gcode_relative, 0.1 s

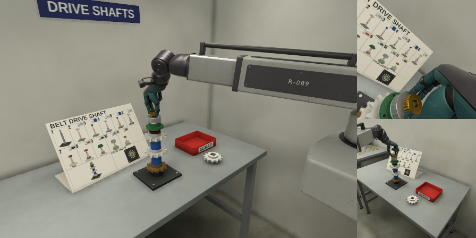R 670 313 304, 1 -13 -99, 100 1 1, 28, tips 15 27 122, 25 68 123, 6 70 122, -8 28 67, -17 31 57. Base. Camera -82 680 560, 79 -51 -33, -55 -84 -1

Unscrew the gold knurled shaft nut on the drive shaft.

G91 G1 X-0.4 Y-0.4 Z-0.5 A0.0 B0.1 C11.4 S12.7
